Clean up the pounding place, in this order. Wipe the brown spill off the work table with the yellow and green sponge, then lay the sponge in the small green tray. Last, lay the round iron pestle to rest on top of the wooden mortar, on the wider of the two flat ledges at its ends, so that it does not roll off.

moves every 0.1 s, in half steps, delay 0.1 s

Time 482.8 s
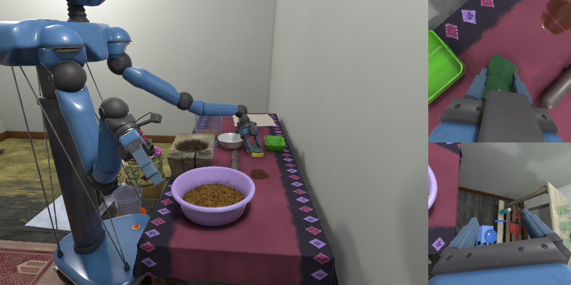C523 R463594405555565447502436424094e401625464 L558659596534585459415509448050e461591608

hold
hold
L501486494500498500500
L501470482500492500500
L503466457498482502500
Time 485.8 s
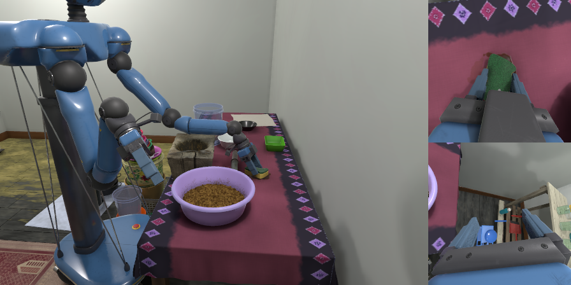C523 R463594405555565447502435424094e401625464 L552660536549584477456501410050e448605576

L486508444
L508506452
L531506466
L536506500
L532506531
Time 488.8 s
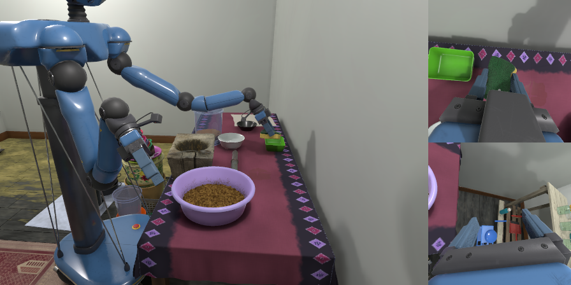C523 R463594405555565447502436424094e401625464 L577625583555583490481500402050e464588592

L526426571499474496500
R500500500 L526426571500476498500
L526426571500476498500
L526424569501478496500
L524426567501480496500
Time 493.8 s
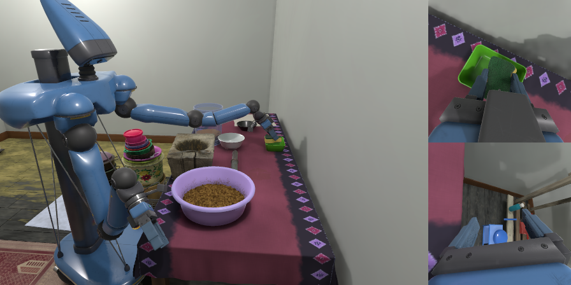C523 R463649405555565447502436424094e401680464 L588648618559580510517500401050e475615604

L498544498
L498536500
L500524500
hold
hold
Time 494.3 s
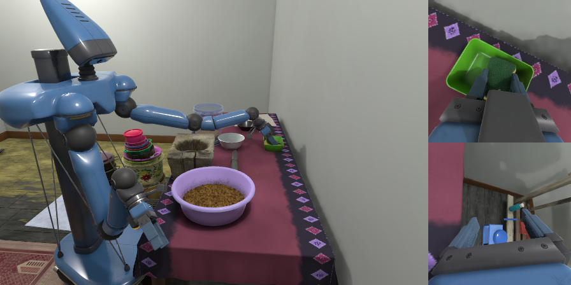C523 R463649405555565447502436424094e401680464 L588657618559580510517500401050e474619604

hold
L498502502500500500539
hold
hold
L500502500
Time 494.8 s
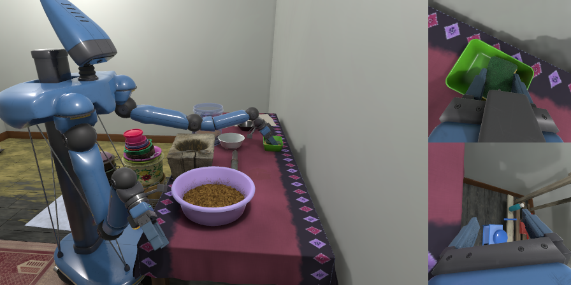C523 R463649405555565447502436424094e401680464 L588657618559580510517500401063e474620604

hold
hold
L500492500
L500482500
L500466500
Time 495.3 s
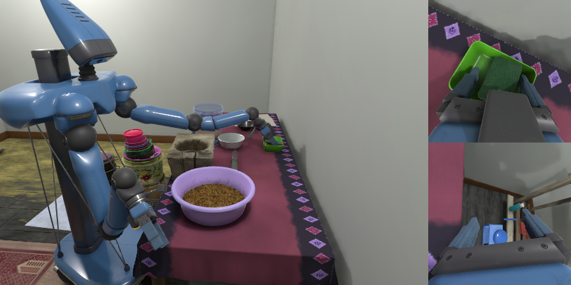C523 R463649405555565447502435424094e401680464 L588657618559580510517500401089e474620604

L500450500
L500446500
L498454500
L498468500
L500486500
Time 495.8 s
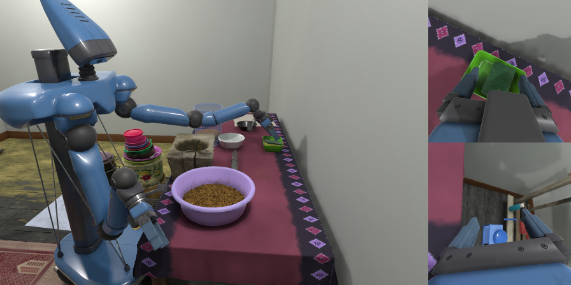C523 R463649405555565447502435424094e401680464 L588644618559580510517500401089e475615604

hold
hold
hold
L500498500500500500460
L500498500500500500460
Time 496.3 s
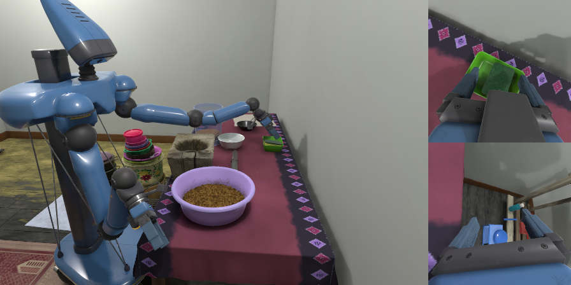C523 R463649405555565447502436424094e401680464 L588644618559580510517500401089e475614604

L500500500500500500460
L498500500500500500460
L498498500500500500462
hold
L500500500
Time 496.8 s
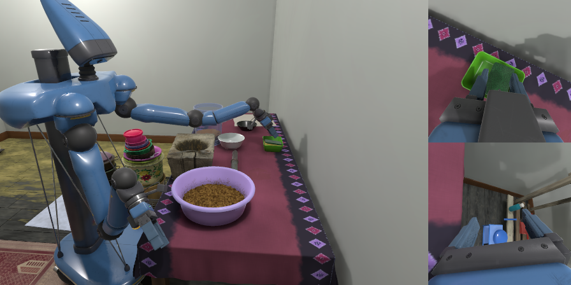C523 R463649405555565447502436424094e401680464 L588644618559580510517500401046e475614604

hold
hold
hold
L491504497500500502500
L478510492499500506500
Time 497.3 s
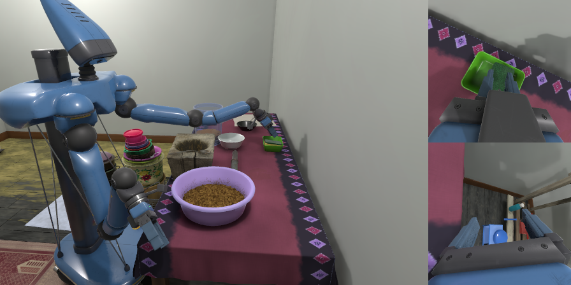C523 R463649405555565447502436424094e401680464 L588644618559580510517500401028e475614604

L474522490498500511500
L478528492498500513500
L487532494498500511500
L498530498
L502526502
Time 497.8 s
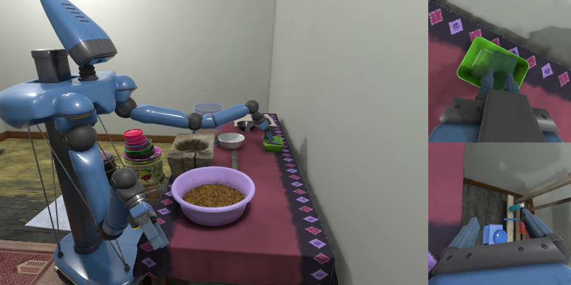C523 R463649405555565447502436424094e401680464 L583651616552585509517500401028e474618604

L502522502
L502516502
hold
hold
hold
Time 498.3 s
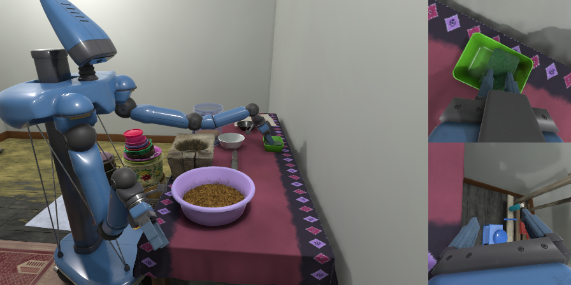C523 R463649405555565447502436424094e401680464 L583654616552585509517500401028e474618604

R500498500 L500502500
R500490500e498492500 L500494500e502488500
R500478500e498480500 L500484500e500476500
R500468500e498470502 L500470500e500466500
R500460500e498462500 L498460500e500460500
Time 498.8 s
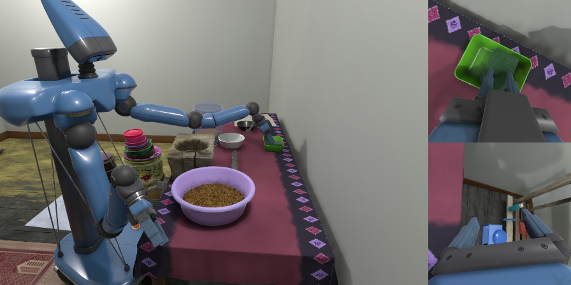C523 R463646405555565447502435424094e401677464 L583652616552585509517500401028e474616604

R500452500e502456498 L498450500e502454500
R500444500e507452493 L500444500e502450500
R500446500e505454495 L500446500e502450500
R500452500e502456498 L500452500e502452500
R498458500e498458500 L500456500e500456500
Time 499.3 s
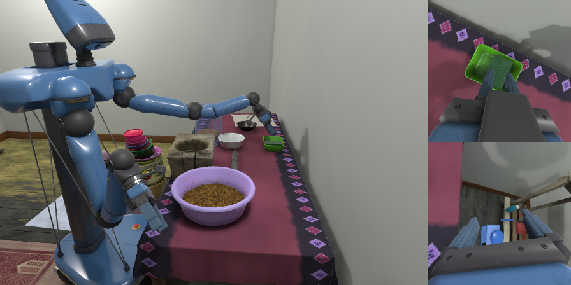C523 R463632405555564447502435424094e402665463 L583638616552585509517500401028e475604604

R498458500e498460500 L500456500e500456500
R500458500e498460500 L498458500e500458500
R500456500e500458500 L498458500e500458500
R500456500e498458500 L500458500e500456500
R500458500e498458502 L500456500e500454500
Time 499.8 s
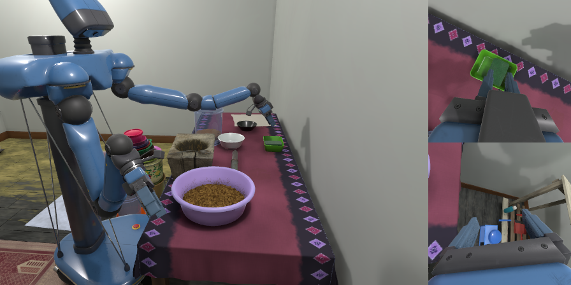C523 R463620405555565447502435424094e402653463 L583626616552585509517500401028e475592604

R500456500e498458500 L500454500e500454500
R500456500e498458502 L498456500e500456500
R498458500e496458503 L498458500e500456500
R498456500e498458500 L500456500e500454500
R500454500e500458500 L500456500e502454500
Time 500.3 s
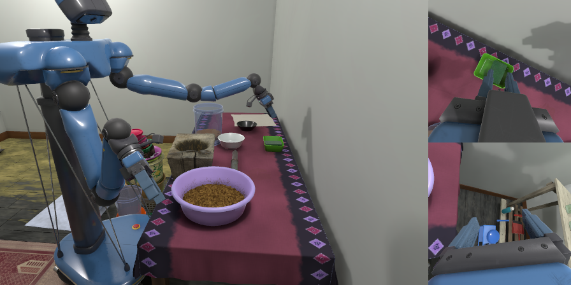C523 R463608405555565447502436424094e402641463 L583614616552585509517500401028e474579604

R500456500e500458500 L500456500e500456500
R500460500e496460503 L498460500e500458500
R500468500e491462508 L498466500e500460498
R500478500e491474508 L500478500e500470498
R500488500 L500488500
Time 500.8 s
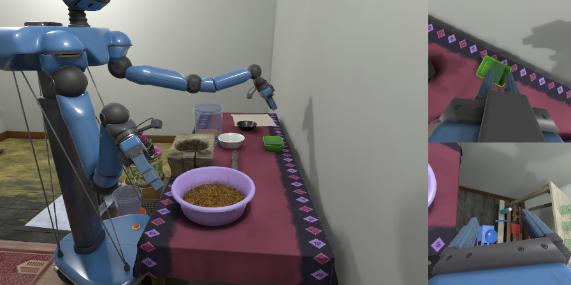C523 R463598405555565447502436424094e401629464 L583603616552585509517500401028e474568604

hold
hold
hold
hold
L498500498502500502504
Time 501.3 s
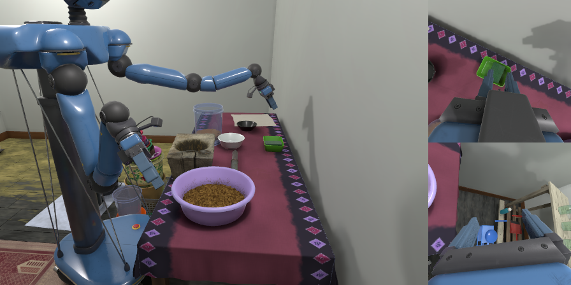C523 R463597405555565447502436424094e401628464 L583603616552585509517500401028e474566604

L488506488509506505500
L478514475515516507514
L465526463524524510500
L455534453531532515513
L445542442538540522500
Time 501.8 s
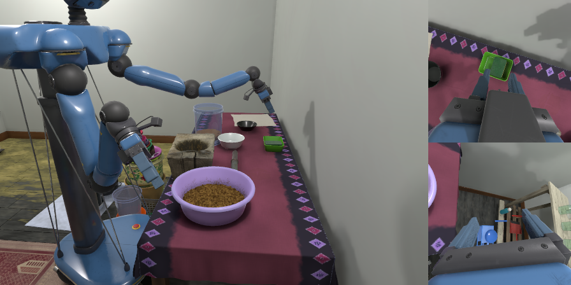C523 R463597405555565447502435424094e401627464 L577607610548587515502515401049e472574600

L438546436541544525513
L435548432541546527500
L435548432540548530500
L435548432538548532500
L436548434536548534500
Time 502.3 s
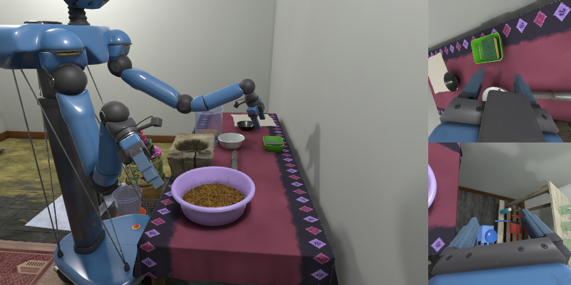C523 R463597405555565447502436424094e401627464 L560620592535589530454544423067e465590586

L436548434533546537500
L435546432531546539500
L435546432530546542500
L436546434528546542500
L436546434526546542500
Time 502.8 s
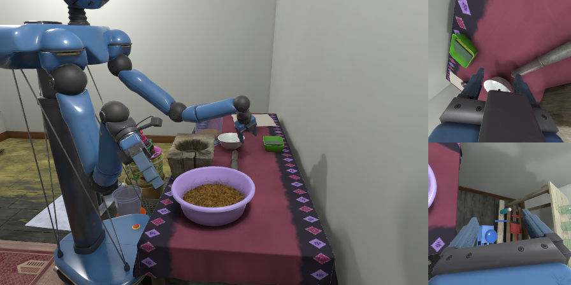C523 R463597405555565447502435424094e401627464 L542633573520587545413536467067e457597573

L438544436524544543500
L446536444519536537500
L456530455514528532500
L470522467508520525500
L480512479505514515500
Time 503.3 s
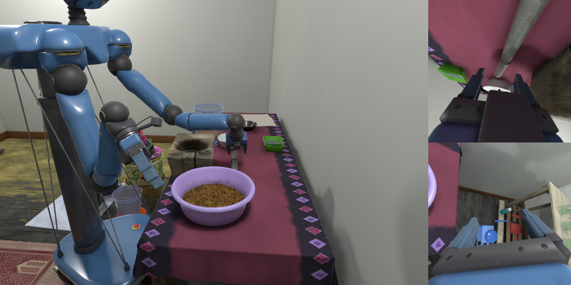C523 R463597404555565447502436424094e401627464 L528644558507582556400505505067e452597562

L490506490501508508500
L497502496500502502500
hold
hold
L499514506
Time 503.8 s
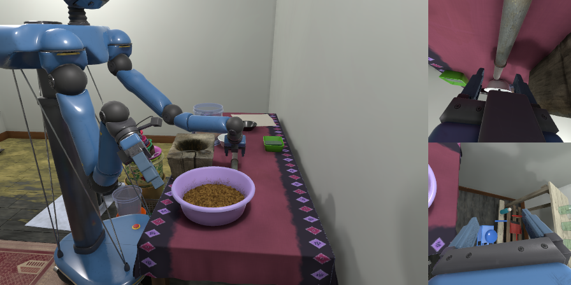C523 R463597405555565447502436424094e401627464 L526645556506582557401500510067e452596560

L498530513
L498542513
L500546510
L499542506
L500536502
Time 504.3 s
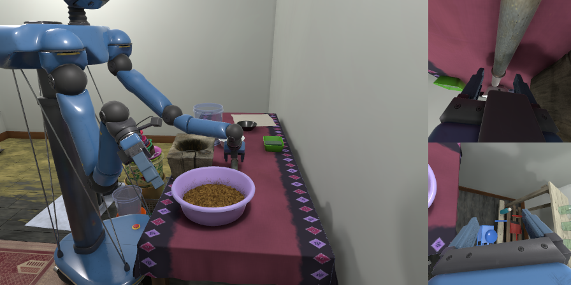C523 R463597405555565447502436424094e401627464 L526655559506582557400500510067e452597561

L500530500
L500524500
L500514500
hold
hold
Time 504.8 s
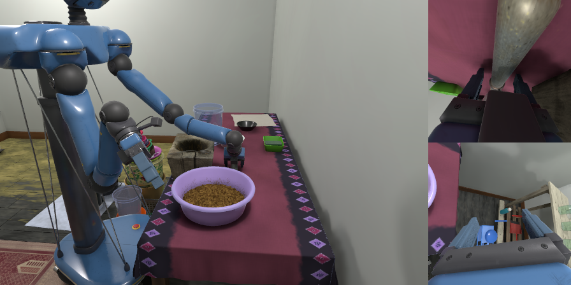C523 R463597405555565447502436424094e401627464 L526661559506582557400500510067e453595561

L500498500500500500460
L500500500500500500460
L500500500500500500460
hold
L500498500500500500460
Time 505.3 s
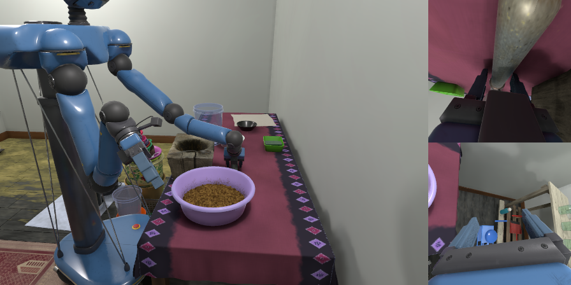C523 R463597405555565447502436424094e401627464 L526661559506582557400500510044e453595561

L500498500500500500463
hold
hold
hold
hold
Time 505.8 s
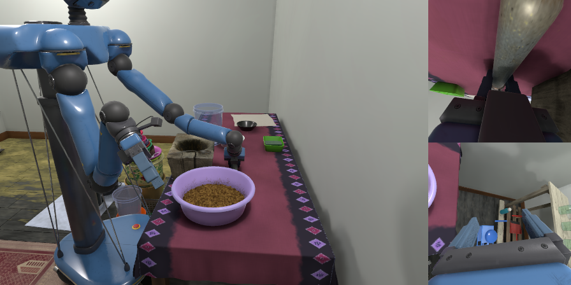C523 R463597405555565447502436424094e401627464 L526661559506582557401500510030e453595561

R498494500 L498494500
R498482500e498484502 L498484500e500482500
R498468500e495468505 L498464500e504460497
R496454501e498456502 L500442500e502452500
R494446501e503454495 L499430496e500456500
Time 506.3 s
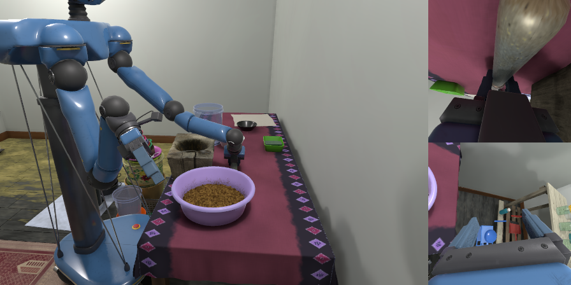C523 R464592405555565447502435424094e401624464 L526658559505582557400499510031e453591561

R496442501e507452493 L499426494e498460498
R498452500e502456498 L499436494e500458498
R498460500e496460503 L499446496e502456498
R498460500e496460503 L498450498e502454498
R496462501e493462505 L500454498e504452497
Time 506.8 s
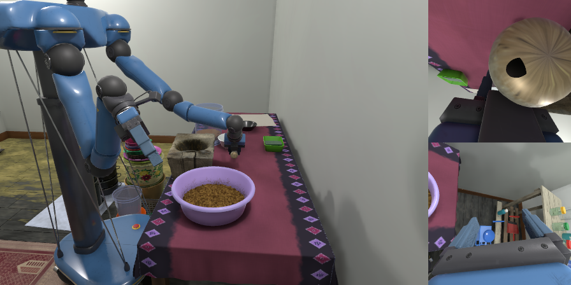C523 R463578405555565447502435424094e402611463 L526643558506582557400500510030e453580561

R496476499e489472508 L498468498e506458497
R496492499e493490505 Le506478497
Re498502500
hold
hold
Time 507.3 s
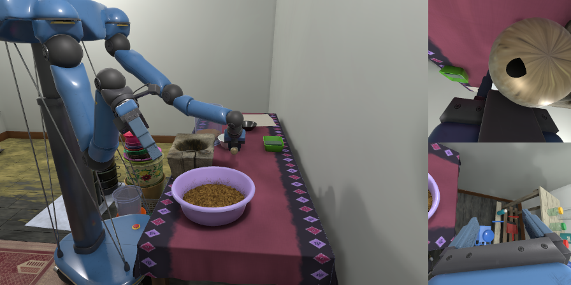C523 R463575405555565447502436424094e401605464 L526639559506582557400500510030e453572561

hold
L496472499
L494454499502500500500
L494438501502504500500
L492432503502512498500
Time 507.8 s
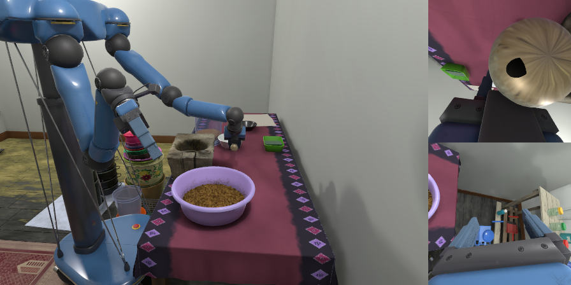C523 R463574405555565447502435424094e401605464 L526634559506582557401500510030e452574561

L489430504504522497500
L483436507504528497500
L479442510503532495500
L477450510505534495500
L473460511506534497500
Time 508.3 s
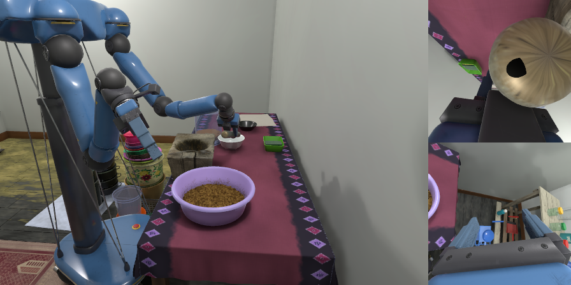C523 R463574405555565447502436424094e401605464 L522619561522581555407502536030e441587566

L471466511504534497500
L468472514503534495500
L466476514503534495500
L462480515503534495500
L460484517503532495500
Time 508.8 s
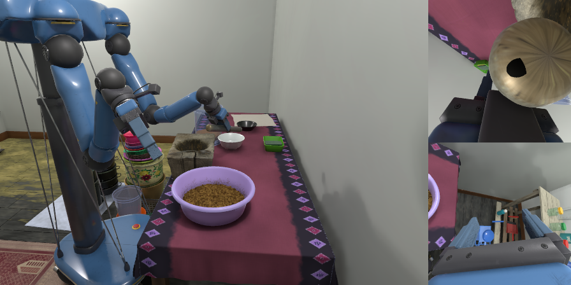C523 R463574405555565447502436424094e401605464 L514614565542579545424503565030e427599573

L458486517505532495500
L458488515505534495500
L456488516504534497500
L454488518504534497500
L452488518503532495500
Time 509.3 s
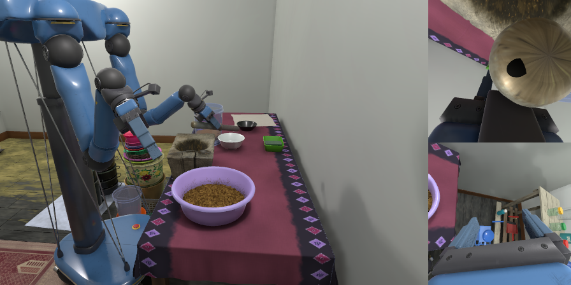C523 R463574405555565447502436424094e401605464 L503613569557576530451502587030e410608583

L450488519503532495500
L448486519503534495500
L448486519503532495500
L448488519503528495500
L448490519503526495500
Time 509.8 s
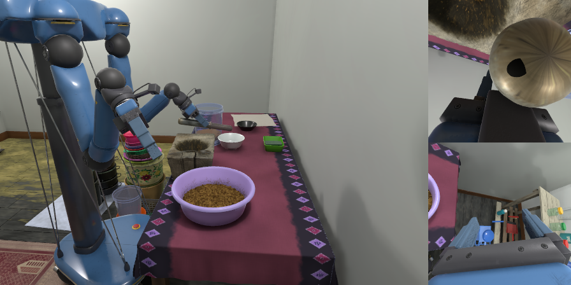C523 R463574405555565447502435424094e401605464 L490612575567574511482501598030e390612594

L452490516503522495500
L458488515502516498500
L468488512502510498500
L477490508502506498500
L487492504
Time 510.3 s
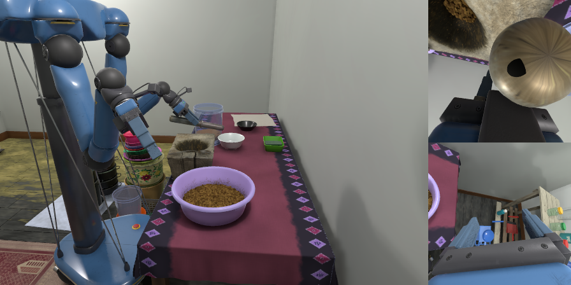C523 R463574405555565447502435424094e401605464 L479612579569572501499500600030e374611599

hold
L498490498500500498500
hold
hold
hold
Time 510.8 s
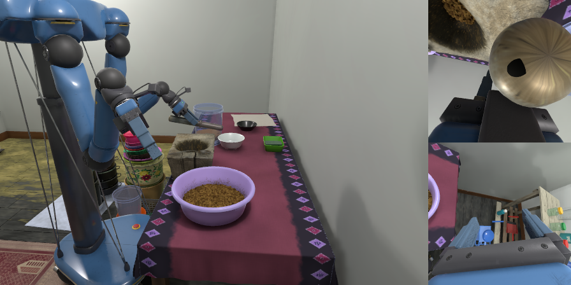C523 R463574405555565447502435424094e401605464 L479612579569572500500499600030e373611600

L494490501
hold
hold
hold
L496508499
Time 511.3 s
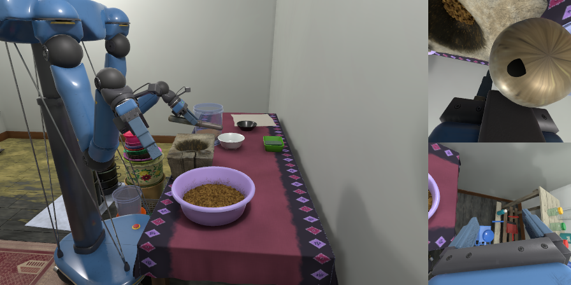C523 R463574405555565447502435424094e401605464 L478612579569572500500500600030e372610600

L496524499
L494530501500500498500
L494530501
L496526499
L496522499
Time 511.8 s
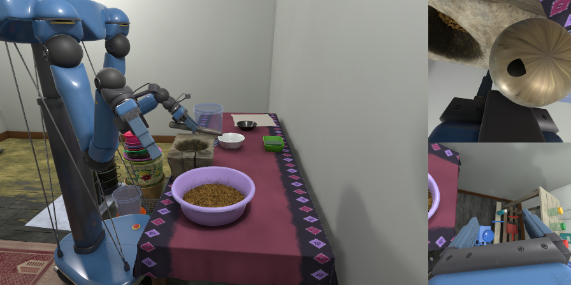C523 R463574405555565447502435424094e401605464 L478621579570572500500500600030e367609601

L496520499
L496516501
hold
hold
hold
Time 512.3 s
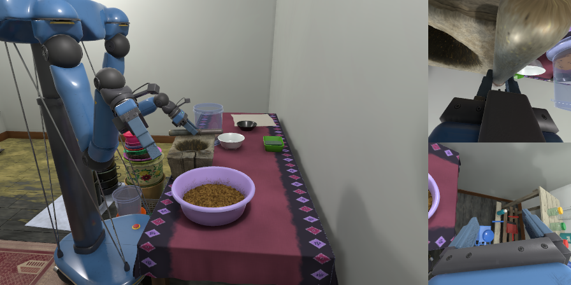C523 R463574405555565447502435424094e401605464 L478625579570571500500500600030e365609602

L500506500500500502526
hold
hold
hold
hold
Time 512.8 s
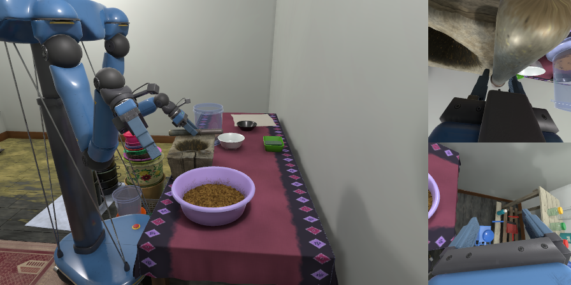C523 R463574405555565447502436424094e401605464 L478625579570572500500500600052e365609602

hold
L498490500
L498474500
L502456500500500500504
L504442501
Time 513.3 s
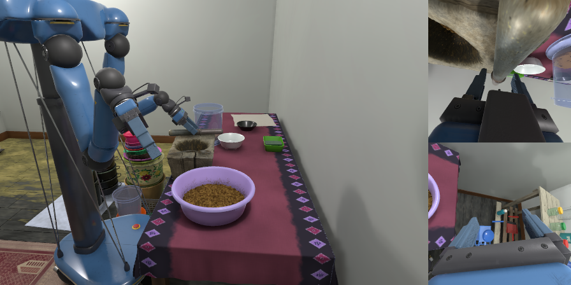C523 R463574405555565447502435424094e401605464 L478622579570572500500500600056e366609602

L510428500498500500537
L520420499
L526424500
L527436501
L520450501
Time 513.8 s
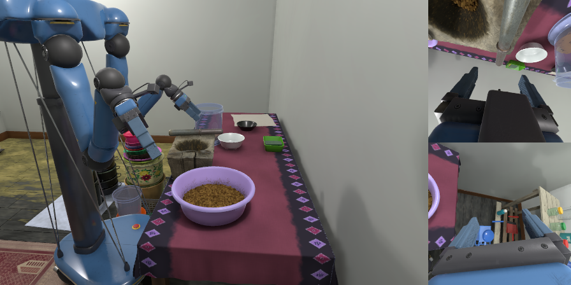C523 R463574405555565447502435424094e401605464 L483602579570572500500501600093e381612597

L514464500
L508478501
hold
L500498500
hold
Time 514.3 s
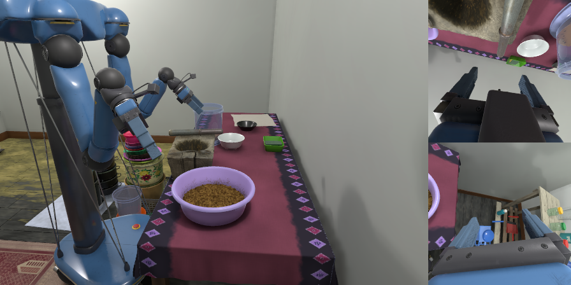C523 R463574405555565447502436424094e401605464 L486595579570572500500500600093e392612594

hold
hold
hold
L502500500
hold
